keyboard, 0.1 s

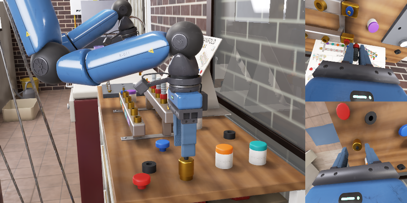R 62 282 712, 0 100 0, -18 0 98, 52. L -57 211 1349, 25 97 5, -18 -1 98, 20. Base. Camera 1261, -1 25 97, 100 2 0

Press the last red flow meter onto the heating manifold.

L> d8 r3 s20 x20
